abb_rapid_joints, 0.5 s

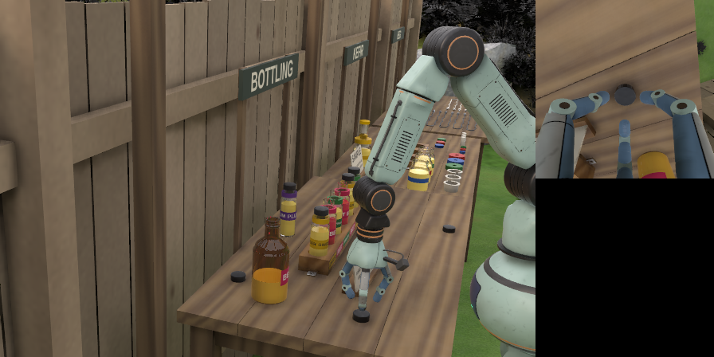R joints -30 30 126 -8 19 0, 329 199 54, 0 0 -100, 79 61 0, 50, tips 0 -33 146, 28 17 146, -29 17 146. Torso joints 307. Base. Camera 117 1528 743, 31 -90 -30, -94 -34 4
MoveAbsJ [-30.0,30.5,125.6,-8.1,19.3,-0.2], vmax, fine, tool0;
g_MoveTo 50.3;
Set_thumb [0.0,-33.3,146.4];
Set_index [28.5,16.7,146.4];
Set_middle [-28.7,16.5,146.1];
Set_torso [306.9];
Set_base [0.0,0.0,0.0];

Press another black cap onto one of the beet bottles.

MoveAbsJ [-29.7,35.8,124.7,-10.2,15.0,1.7], vmax, fine, tool0;
g_MoveTo 50.1;
Set_thumb [0.0,-33.3,146.5];
Set_index [28.0,16.2,145.9];
Set_middle [-28.5,16.3,146.0];
Set_base [0.0,-0.1,0.0];
